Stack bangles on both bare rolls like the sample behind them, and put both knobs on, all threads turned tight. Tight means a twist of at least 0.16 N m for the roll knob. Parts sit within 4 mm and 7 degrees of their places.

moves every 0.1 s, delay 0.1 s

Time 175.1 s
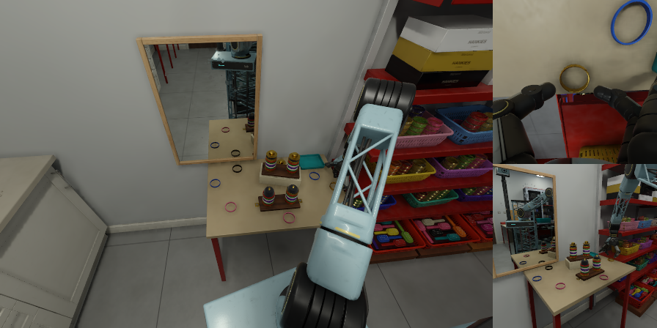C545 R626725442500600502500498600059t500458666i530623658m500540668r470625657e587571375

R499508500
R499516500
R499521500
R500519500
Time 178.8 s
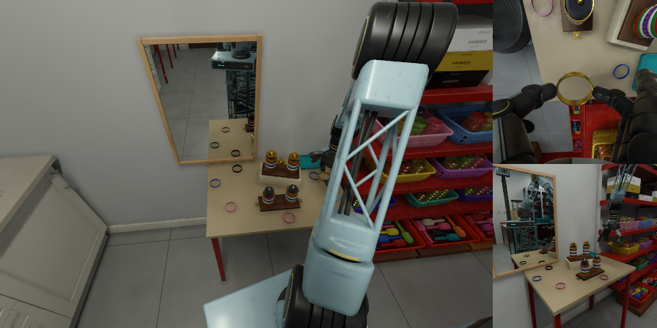C545 R586683415501600502500498600053t500461664i530603673m500537666r470604673e556525344

R444491488
R443494491
R443499495
R442503498
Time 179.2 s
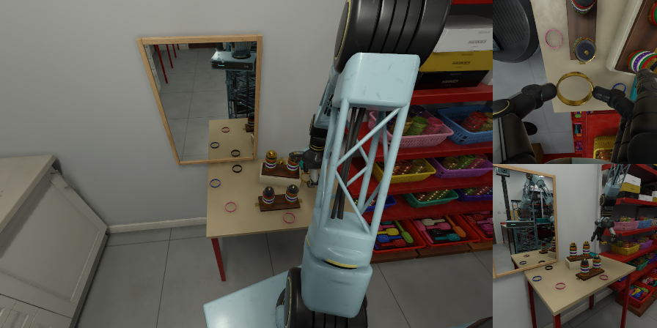C545 R563680410500600502500498600053t500461664i530603673m500537666r470604673e545521339

R443508503
R445514505
R450522508
R458529509
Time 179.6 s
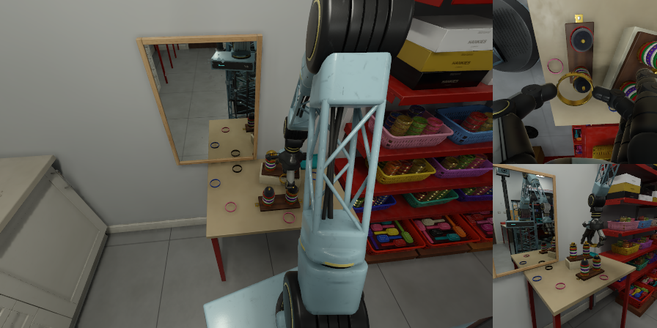C545 R543683411500600502500498600053t500461664i530603673m500537666r470604673e537522341

R470531508
R483529505
R493521502
hold
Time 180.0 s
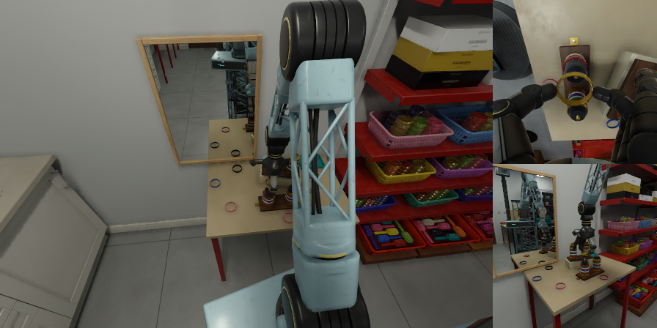C545 R529695414500600501500499600053t500461664i530603673m500537666r470604673e529529351

hold
hold
R500500500
R500501500
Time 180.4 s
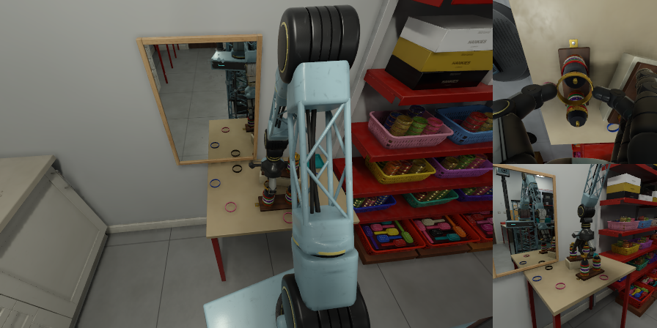C545 R529698414500600502500498600053t500461664i530603673m500537666r470605673e529530353

R499505500
R499509500
R499514501
R499517500
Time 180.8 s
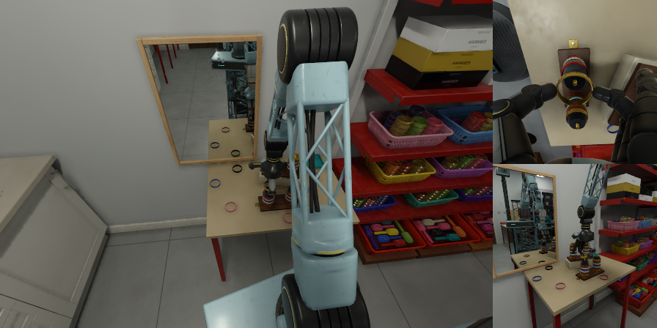C545 R528700414500600501500499600053t500461664i530603673m500537666r470605672e529533355

R500520500
R500520500t500513496i500501499m500480493r500502498
R500516500t500504499i500501500m500493498r500501499
R500511499t500500501i500501500m500500501r500501500
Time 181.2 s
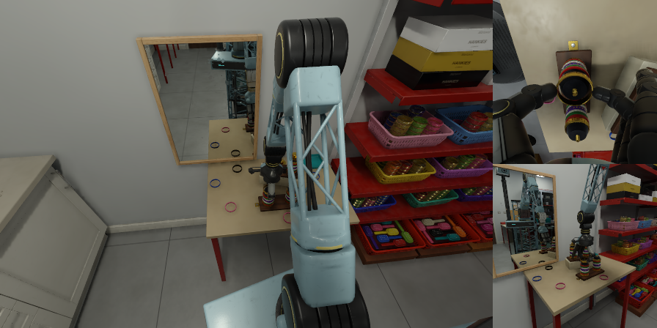C545 R528708414500600501500499600054t500461664i530603673m500537666r470603673e529538361

R500506500i500499500m500500502
R501502500t500500502m500500503
Rt500500502i500501499
Rt500496506i500506497m500501505
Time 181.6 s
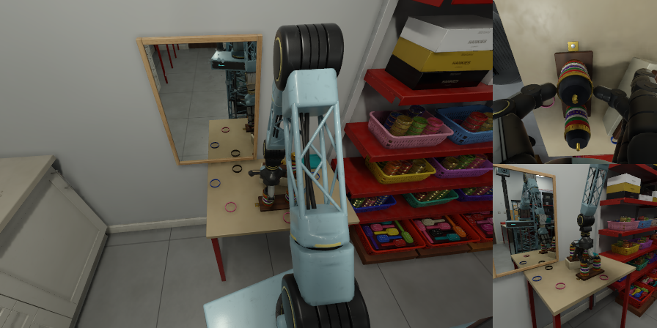C545 R528711414500600501500499600058t500459665i530600675m500540668r470604673e529539362

Rt500497506i500506497m500503507r500502499
Rt500498505i500505497
Rt500500502i500510493m500501502r500509494
R500498500i500510493m500500499r500513491
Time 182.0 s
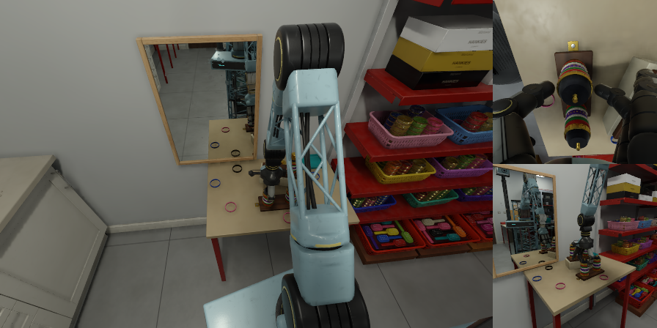C545 R528710414500600502500498600065t500455672i530604673m500543675r470607671e529538362

R500488500t500500499i500518487m500501499
R500477500t500499499r500506495
R500466500t500499500i500511492r500505496
R500463500r500505496
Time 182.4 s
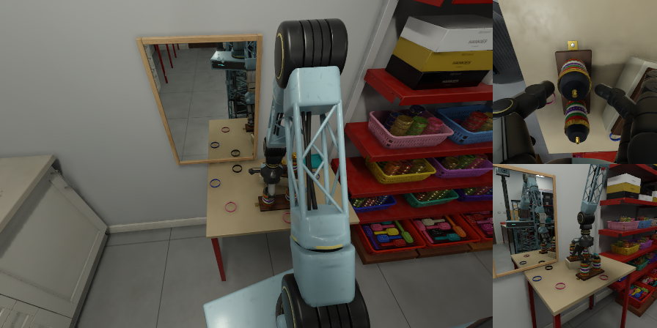C545 R528706414500600502500498600065t500455672i530616664m500543674r470617664e529535359

R499466500i500505495
R499474500i500505496r500505495
R500485501r500504496
R500495500r500504496
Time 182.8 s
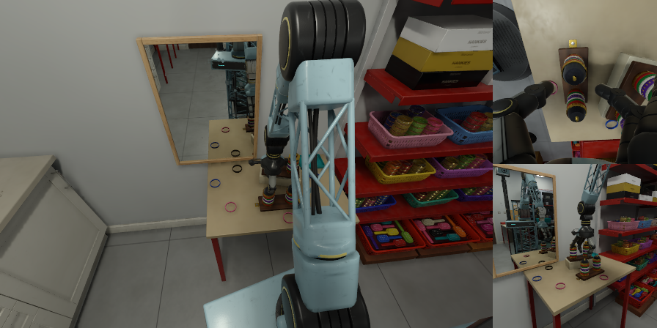C545 R528691414500600502500498600067t500454672i530624658m500544674r470621660e529527348

Rr500503497
hold
Rr500505496
Rt500493503m500507503r500505496
Rt500478507m500522506
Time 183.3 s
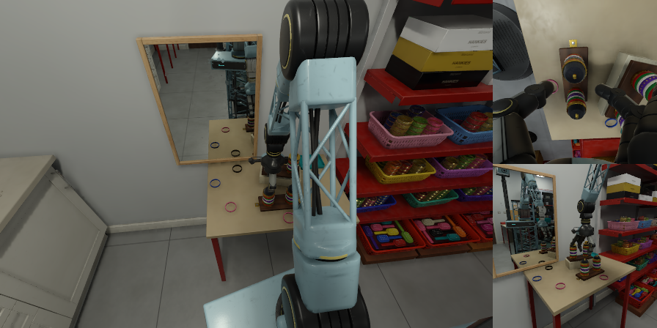C545 R528691414500600502500498600067t500454672i530625657m500544674r470620661e529527348

Rt500466506m500536505r500503497
Rt500461501m500536501
Rt500473498
Rt500486497m500513497
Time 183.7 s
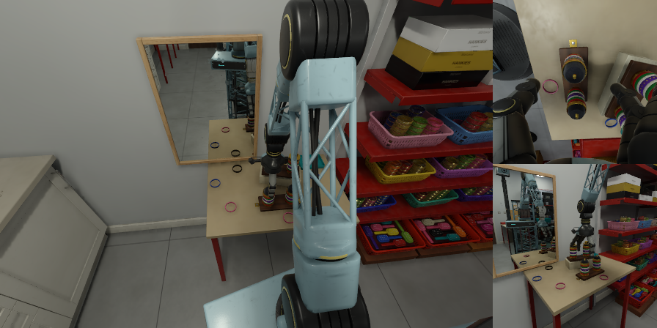C545 R528691414500600502500498600132t500423679i530625657m500578681r470624657e529527348

Rt500494497
Rm500503499
R500498500t500499499m500499500
R501491501502500500500t500503500m500494500
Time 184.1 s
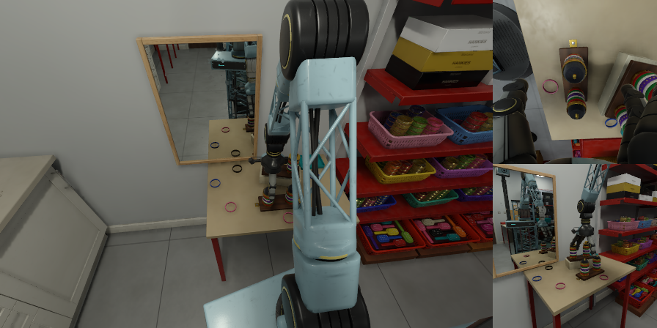C545 R528691414500600502500498600152t500409676i530625657m500590678r470625657e529527348

R502482504504499500500t500507500m500491500
R504474509503493500500t500510500m500490500
R506471515501486500500t500511500m500490500
R509473521500480500500t500509500m500490500
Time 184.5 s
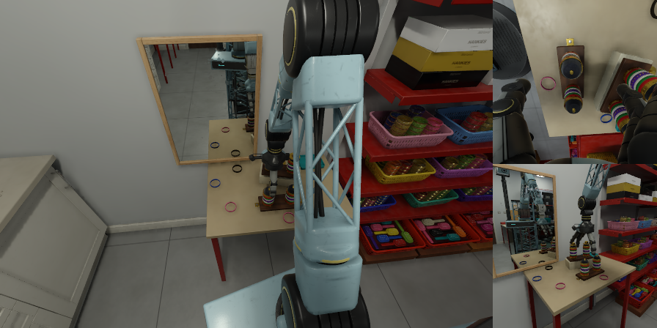C545 R529684416500600505496495600142t500415676i530625657m500581678r470625657e531524344

R511476525500476500500t500507500m500490500
R512479528500474499500t500506499m500489499
R512482530500474499500t500506499m500489499
R513485531500474500500t500507500m500489500
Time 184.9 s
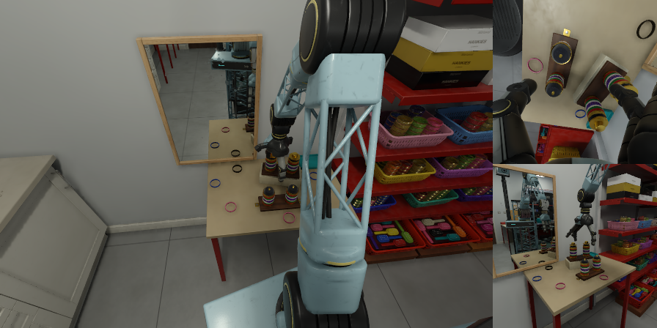C545 R533674426499600505464495593120t500425676i530625657m500568678r470625657e537523342

R514487532500474500500t500508500m500489500
R514490533500474500500t500509500m500489501
R513491534501474500500t500509500m500489500
R514493533501474500500t500509500m500489500
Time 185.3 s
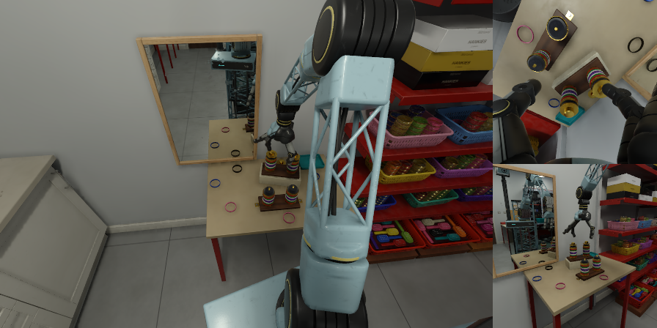C545 R539668440498600504428495570095t500434676i530625657m500553678r470625657e547528349

R515495534501475500500t500509500m500488500
R514497534501475500500t500509500m500488500
R514499534501474500500t500509500m500490500
R515500534501474500500t500509500m500495500
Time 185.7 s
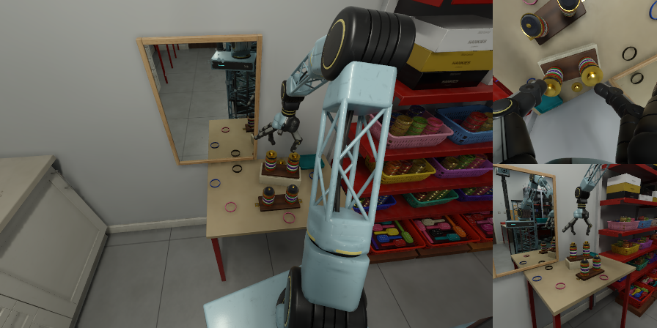C545 R544666453497600504410495543075t500443676i530625657m500541678r470625657e552533355

R515503534501474500500t500510500m500497500
R513506534501474500500t500511500m500498500
R513509534501475500500t500512500
R514513535501481500500t500502499m500495499
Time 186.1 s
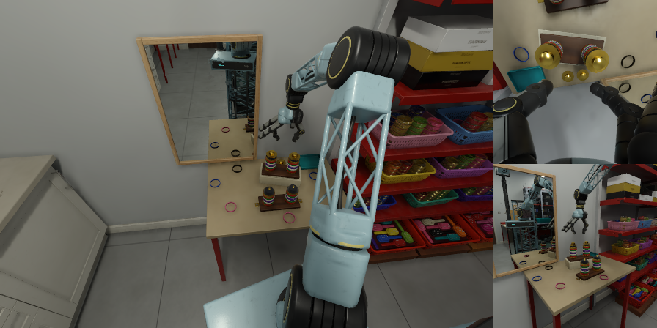C545 R550667467495600503400495506059t500453676i530625657m500535678r470625657e560543364

R515519535501489500500t500508498i500497503m500485496r500495504
R513527533501495500500t500502500i500500499m500501500r500501500
R510533529t500502500i500500499m500501500r500501499
R508539523t500502501i500502498m500508502
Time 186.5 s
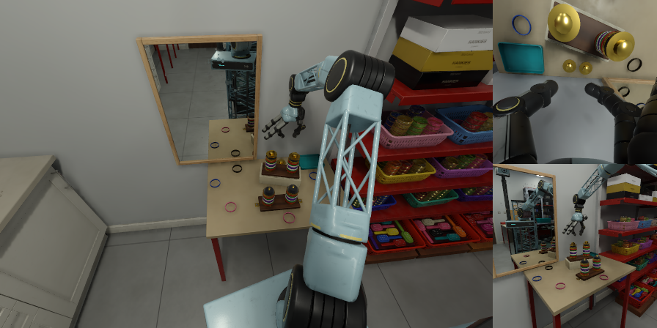C545 R556674481495600502401495486042t500461675i530623659m500526676r470622659e565558375

R506542517
R504544510
R502545506
R501542503
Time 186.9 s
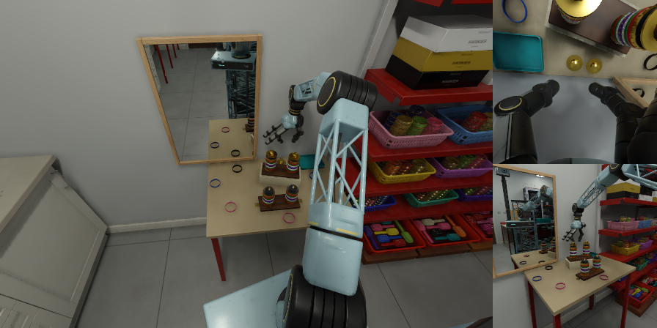C545 R559691489494600502401495486048t500463676i530625656m500534678r470624657e566572384

R500537501
R499528500
R499521500
R500511500
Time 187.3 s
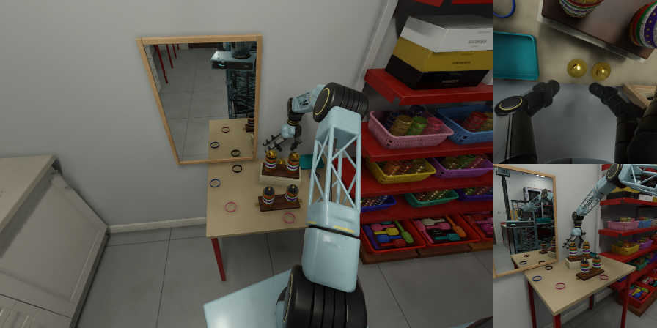C545 R559707490495600502401495486048t500463676i530625656m500534678r470624657e566582389

hold
hold
hold
R496505502499502500500
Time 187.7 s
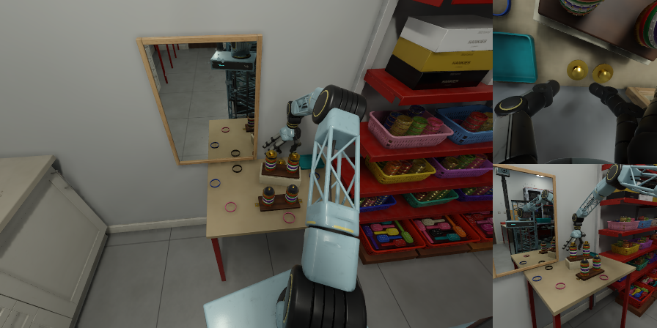C545 R559709490495600503401495486048t500463676i530625656m500534678r470624657e566583389

R493510504498505500500
R492516505498506500500
R494519504498506500500
R495522502499505500500
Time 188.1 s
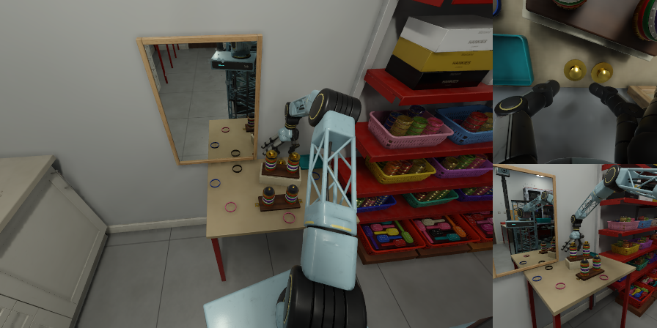C545 R557714491495600501400495493048t500463676i530625656m500534678r470624657e564589392

R496524502
R499523501
R501521500
R500519499
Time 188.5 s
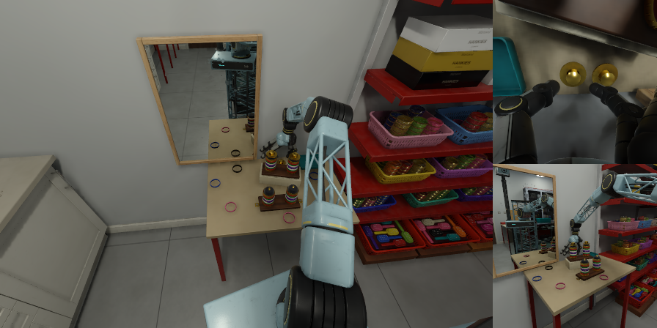C545 R556722492495600500400495496048t500463676i530625656m500534678r470624657e563594394

R499516499
R500512500
R500509500
R500505500
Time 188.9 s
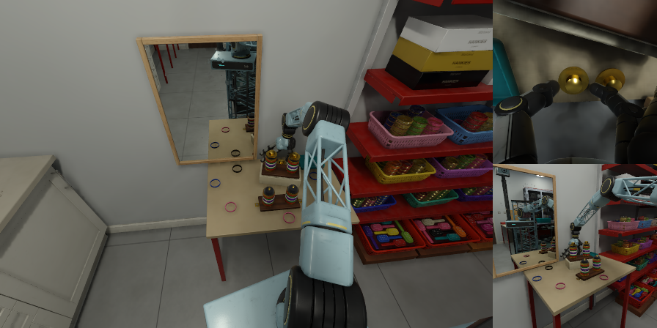C545 R556729492495600500400495496048t500463676i530625656m500534678r470624657e562599395

hold
hold
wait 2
Rt500504500m500497500
Rt500508500m500493500
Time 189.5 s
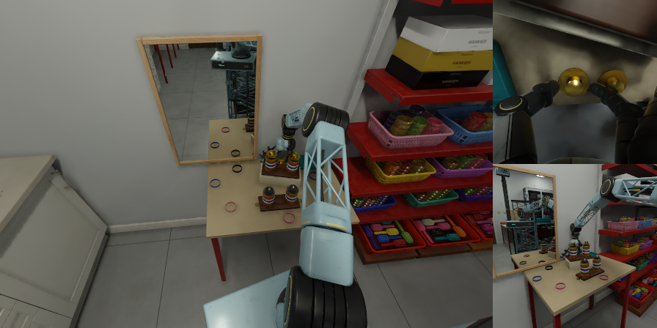C545 R556730492495600500400495496048t500463676i530625656m500534678r470624657e562600395

Rt500510500m500490500
Rt500512500m500489500
Rt500502500m500499500
Rt500507498i500497503m500491497r500497502
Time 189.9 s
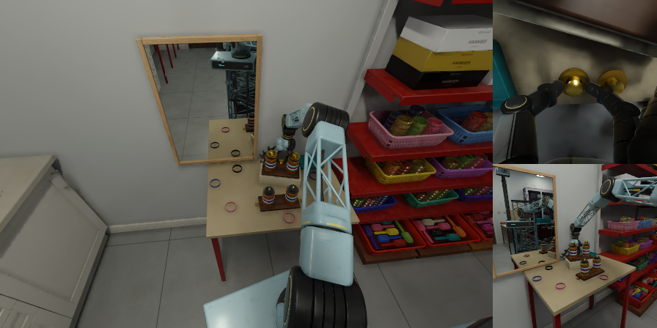C545 R556730492495600500400495496029t500472676i530625656m500525678r470624657e562600395

R500500500t500513495i500493506m500479492r500494505
Rt500521491i500493506m500468486r500492506
R500499500t500521492i500492506r500492506
R500496500t500522492i500492506m500470487r500492506
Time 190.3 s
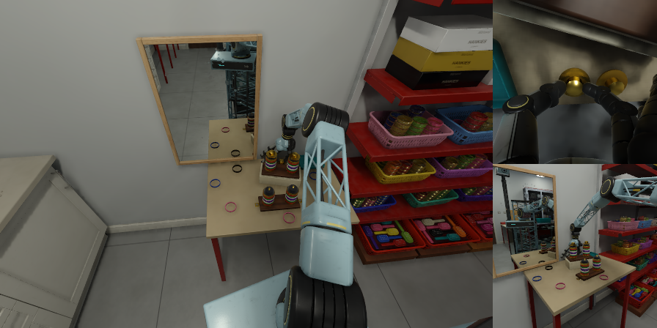C545 R556731492495600500400495496023t500475675i530619662m500522677r470618662e562600395

R500492500i500492506r500492505
R500489500i500492505r500492505
R500485500i500492505r500492505
R500480500i500492505r500493504
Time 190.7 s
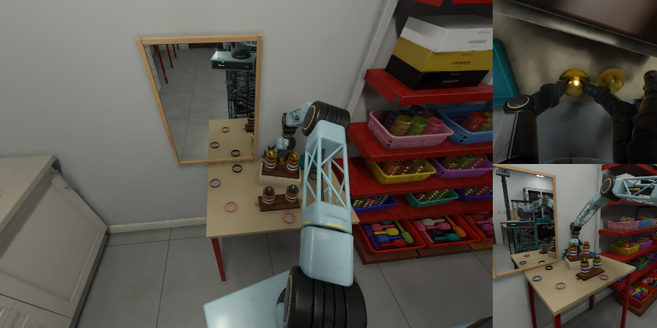C545 R556728492495600500400495496023t500475675i530611668m500522677r470609668e562598395

R500475500i500492505r500494504
R500472500i500492504r500494504
R500470499r500494503
R500467499i500496502r500493504
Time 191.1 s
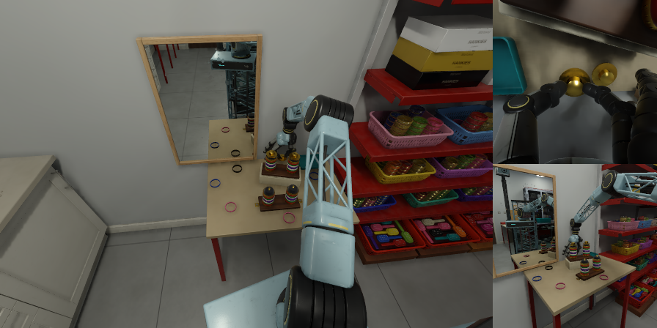C545 R556719492495600500400495496023t500475675i530601674m500522677r470602672e563591393

R500463498i500496502
R500459497
R501456496499496500500
R501455495499489500500
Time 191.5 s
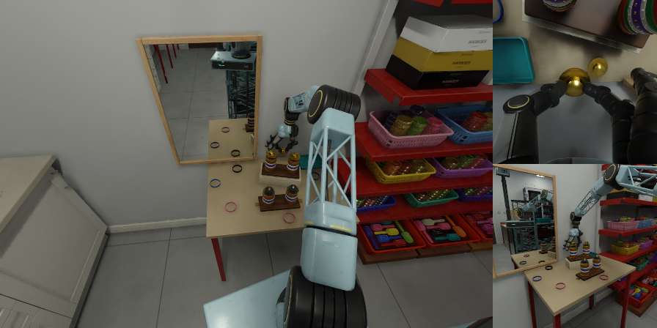C545 R556701491495600500400495495023t500475675i530595676m500522677r470595676e563579388

R500457494499483500500
R500458492500480500500
R500460489500480500500
R500461486499481500500
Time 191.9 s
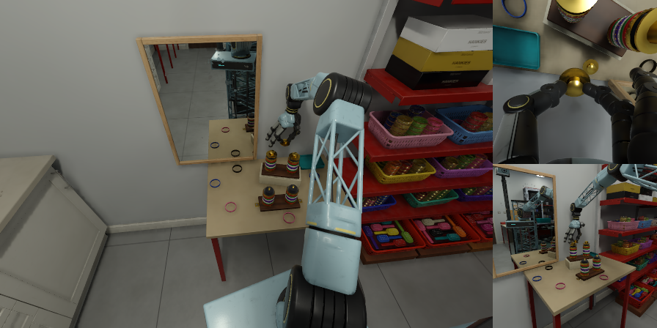C545 R556684488495600499404495471023t500475675i530595677m500522677r470595676e565568382

R498464482499481500500
R498467478499481500500
R498471472499480500500
R497476468499480501500
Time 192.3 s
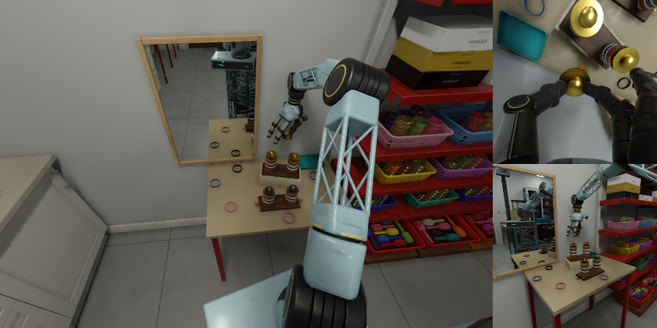C545 R556671481496600498414496449023t500475675i530595677m500522677r470595676e567560376

R497482464500481501500
R497487461500481501500
R496492460499481500500
R496497460499481500500
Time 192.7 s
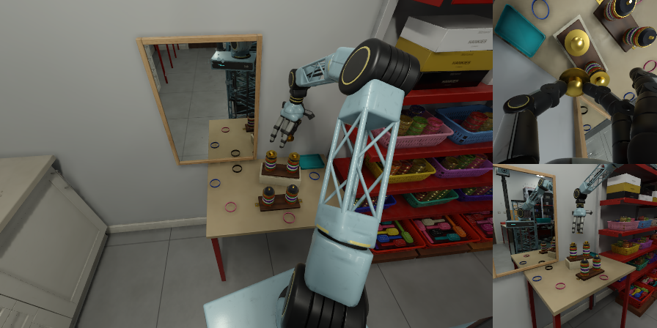C545 R554663467497600497432496427023t500476675i530595677m500522677r470595676e570547365

R496502460499481500500
R496505460499481501500
R496507460499480501500
R496510461499480500500
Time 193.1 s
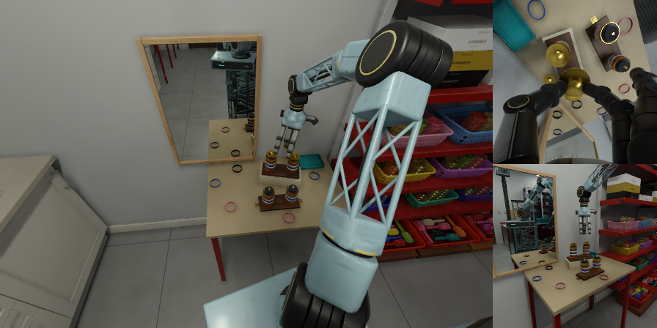C545 R552664448498600496458496409023t500476675i530595677m500522677r470595676e573536353

R496513462499481500500
R496516463499481500500
R497519464500481501500
R497521465500481501500
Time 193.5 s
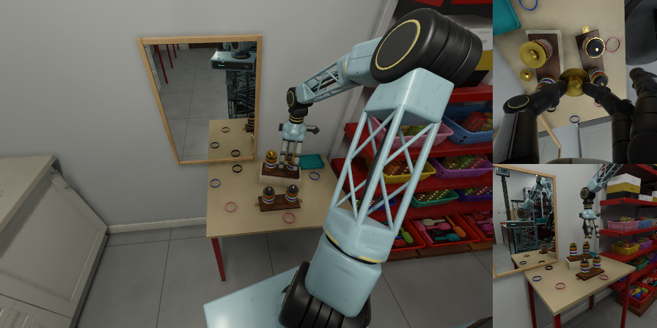C545 R551670432500600495485495401023t500476675i530595677m500522677r470595676e576532346

R497523467499481500500
R497527470499480500500e515505499
R497530475500480500500e527514503
R499533478500481500500e534522507
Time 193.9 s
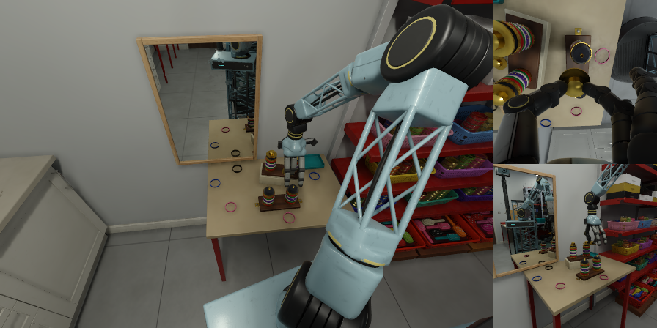C545 R550679421501600495510495401023t500476675i530595677m500522677r470595676e579533345

R498533484500484501500e533526511
R498529491500487501500e524524512
R499520496500492500500e512516510
R499509499
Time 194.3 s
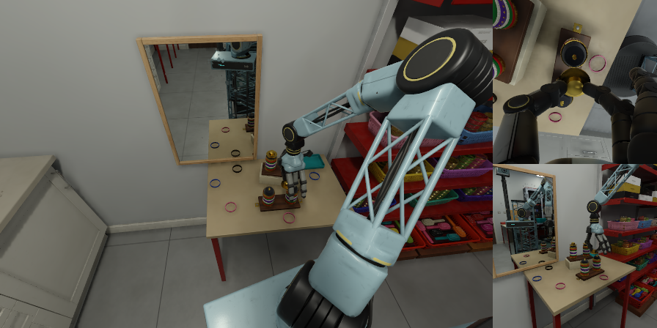C545 R549692414502600495533495406023t500476675i530595677m500522677r470595676e591542348

hold
R500499500500500500500
hold
hold
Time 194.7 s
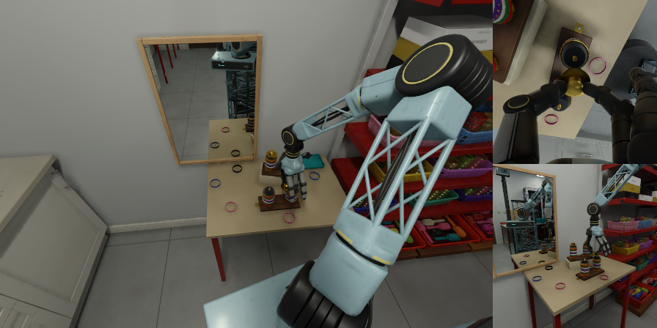C545 R549695414502600495536495407023t500476675i530595677m500522677r470595676e592544350

R509501503
R518502507
R522502509
R520502507e518510497
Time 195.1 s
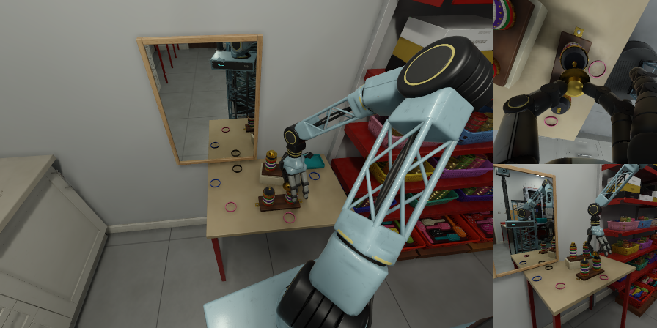C545 R553695415502600495536495407023t500476675i530595677m500522677r470595676e594545350

R513502504e518511498
R507503503e514509499
R502503501e507506501
R500503500e502503501
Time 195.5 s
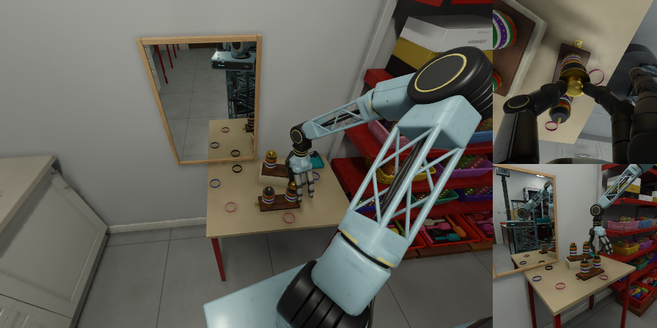C545 R558697417502600495536495407023t500476675i530595677m500522677r470595676e601549349

R500503499
R499504500
R499504500
R500504500
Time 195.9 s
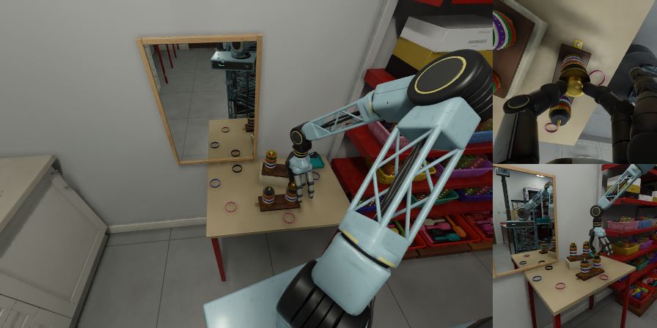C545 R558698417502600495536495407023t500476675i530595677m500522677r470595676e601550350

R500503500
R500501500
hold
hold
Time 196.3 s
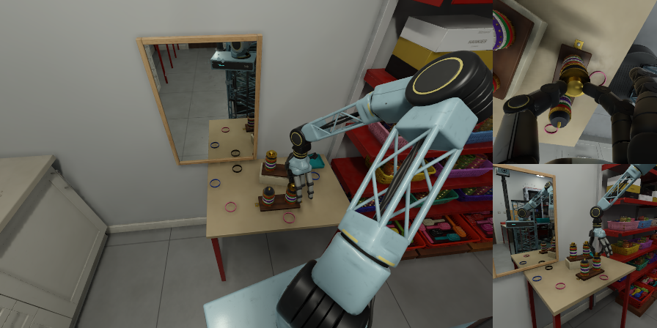C545 R558699417502600495536495407023t500476675i530595677m500522677r470595676e601551350

R500502500t500519492m500471487
R500504500500504500500t500518493m500472488
R500504500500522500500m500473489
R501503500500541500500t500516494m500474489
R501503501499552500500
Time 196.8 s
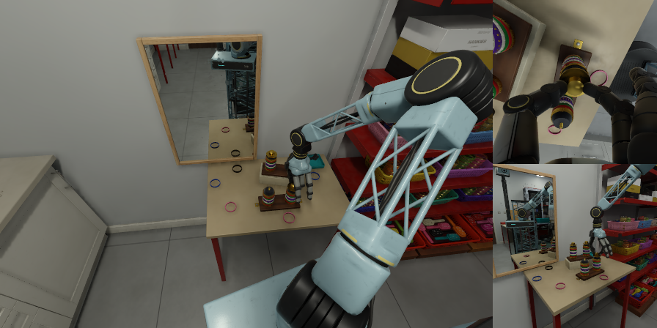C545 R558699418501600496525496403023t500476675i530595677m500522677r470595676e599550351

R501503501499554500500m500474490
R501503500499554500500
R501502500499555500500t500515495m500474490
R501502500499556500500
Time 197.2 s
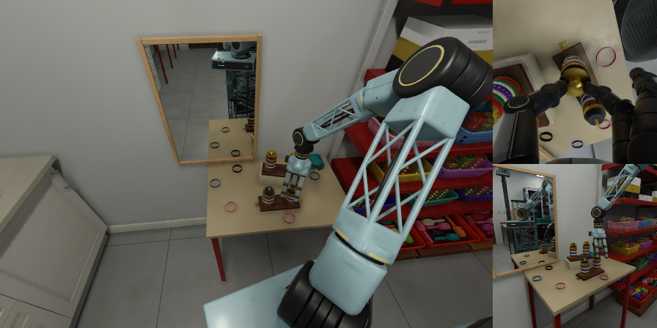C545 R559699418498600497453496412023t500476675i530595677m500523677r470595676e591544351

R501502500499556500500
R501502500499557500500
R501502500499557500500
R501502500499557500500
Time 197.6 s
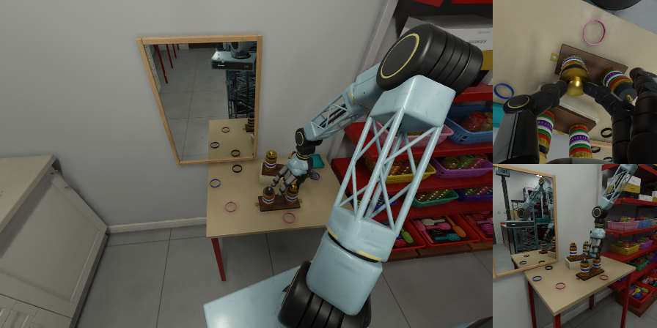C545 R559699418495600500402495483023t500476675i530595677m500523677r470595676e577537352

R501501500500557500500
R501501500500557500500
R501501500500557500500
R501501500500551500500
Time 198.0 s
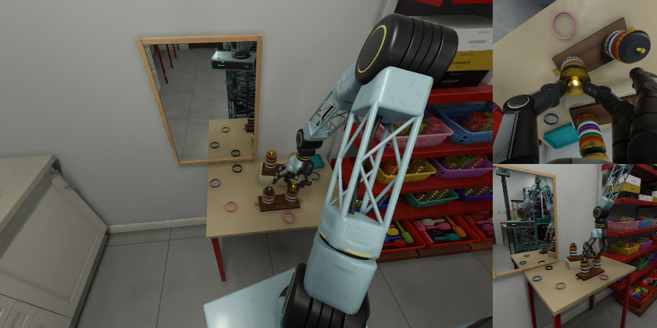C545 R559699417496600503414495551023t500476675i530595677m500523677r470595676e567534353

R501500501500543500500
R501500501500532500500
R502500501500523499500
R502500500500514499500
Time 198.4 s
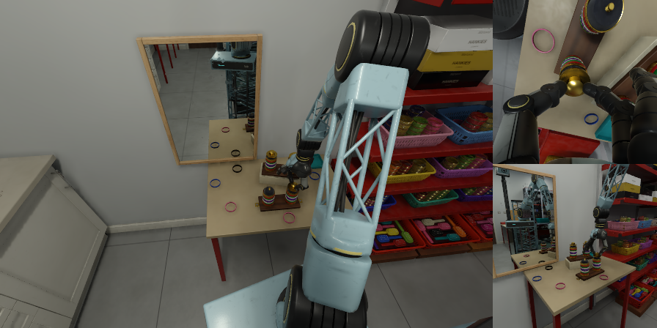C545 R559699417498600504461495592023t500476675i530595677m500522677r470595676e557533354

hold
hold
Rt500514495m500477491
Rt500506498m500489497
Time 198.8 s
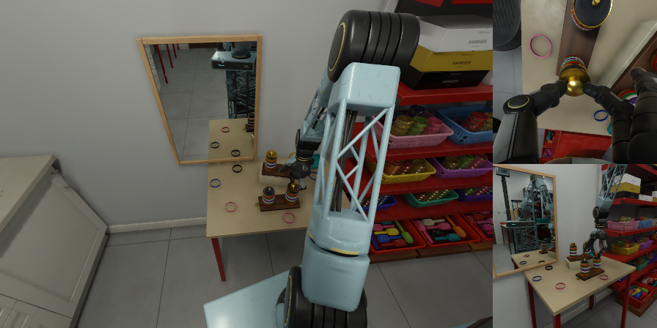C545 R559699417499600505472495596024t500475675i530595677m500523678r470595676e554532354

Rt500499500m500500501
Rm500501500
hold
Rt500499500m500500499
Rt500498500m500501499
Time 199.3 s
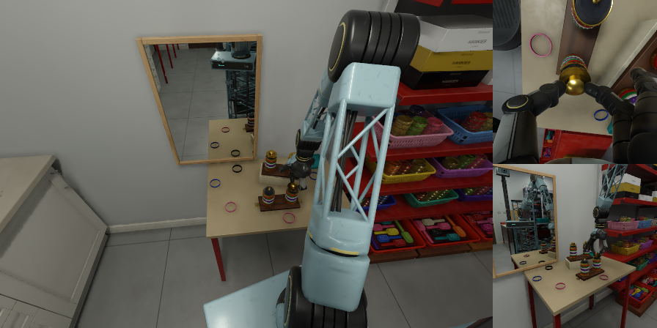C545 R559699417499600505472495596028t500474675i530595677m500525678r470595676e554533354

Rt500494500i500505497m500505500r500505497
Rt500490500i500517491m500510500r500517491
Ri500519489r500522486
Ri500518488m500505500r500518489
Ri500513490r500513490
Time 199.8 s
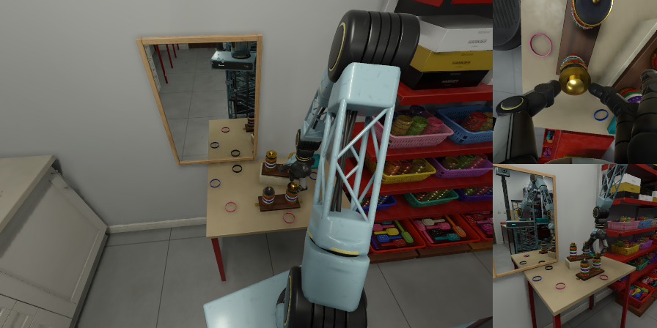C545 R559699417499600505472495596046t500464676i530613666m500534678r470615665e554533354

Ri500511491r500509493
hold
Rr500503497
R500501501500484501500i500502498
